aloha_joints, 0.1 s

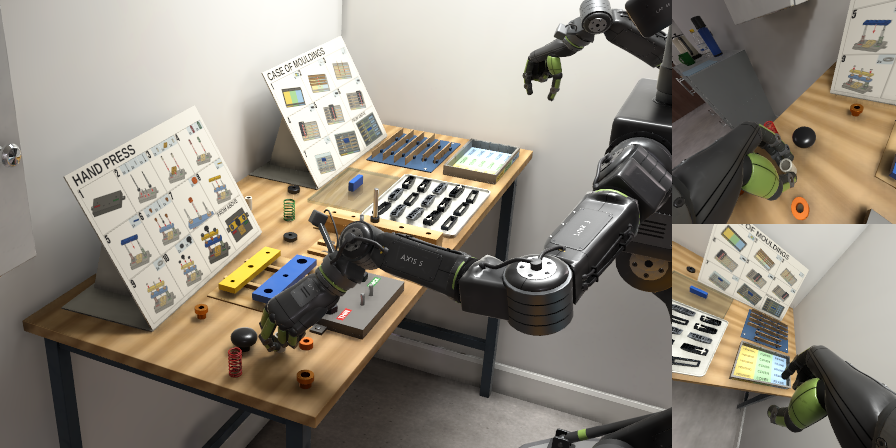R joints 118 98 -86 129 79 -93 48, 343 -419 232, 0 1 -100, 94 -34 0, 27, tips 15 18 125, 15 76 126, 7 44 74, -10 40 66, -21 39 60. L joints 37 76 -43 97 42 -63 94, 514 514 34, 30 -16 -94, -49 -87 0, 13, tips 15 -31 125, 24 -59 125, 6 -59 126, -10 -40 59, -21 -40 53. Torso joints 342. Base. Camera -90 1571 828, 39 -81 -43, -90 -44 2
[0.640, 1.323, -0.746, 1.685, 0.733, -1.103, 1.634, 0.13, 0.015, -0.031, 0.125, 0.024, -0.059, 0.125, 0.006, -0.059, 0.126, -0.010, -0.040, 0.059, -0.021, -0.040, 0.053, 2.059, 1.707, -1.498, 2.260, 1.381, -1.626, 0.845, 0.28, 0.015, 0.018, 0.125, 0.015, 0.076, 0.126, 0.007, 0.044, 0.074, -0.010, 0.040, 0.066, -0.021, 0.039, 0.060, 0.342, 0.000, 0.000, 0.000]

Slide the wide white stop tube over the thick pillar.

[0.715, 1.347, -0.766, 1.704, 0.781, -1.147, 1.607, 0.00, 0.015, -0.041, 0.122, 0.023, -0.055, 0.124, 0.006, -0.055, 0.124, -0.010, -0.041, 0.058, -0.021, -0.040, 0.053, 2.058, 1.709, -1.500, 2.262, 1.379, -1.623, 0.845, 0.28, 0.016, 0.018, 0.125, 0.015, 0.076, 0.126, 0.006, 0.044, 0.074, -0.010, 0.040, 0.065, -0.021, 0.039, 0.059, 0.343, 0.000, 0.000, 0.000]
